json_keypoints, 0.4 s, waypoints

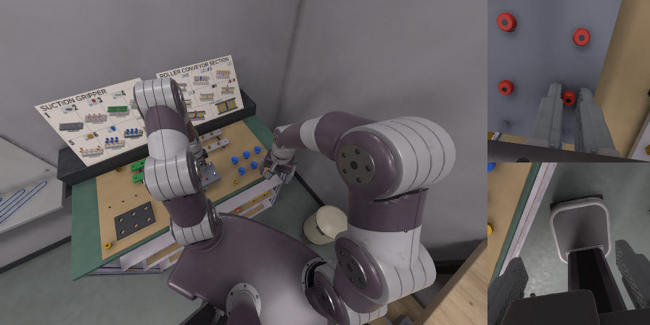R 349 37 1062, 0 0 -100, 0 -100 0, 94. L 320 385 940, -1 -1 -100, 61 79 -2, 18. Base. Camera 8 30 1631, 51 21 -83, 38 -92 0
{"right": {"points": [349.5, 37.2, 1181.6, 349.1, 93.9, 1061.4, 349.1, -20.1, 1061.7]}, "left": {"points": [321.4, 386.6, 1060.4, 331.5, 399.9, 940.1, 308.5, 370.3, 940.7]}, "base": [0.0, 0.0, 0.000]}

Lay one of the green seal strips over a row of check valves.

{"right": {"points": [348.5, 36.7, 1181.9, 348.4, 93.5, 1061.8, 348.4, -20.5, 1061.9]}, "left": {"points": [320.8, 386.0, 1064.8, 333.5, 403.3, 944.7, 306.4, 368.3, 944.9]}, "base": [-0.1, -0.1, 0.000]}
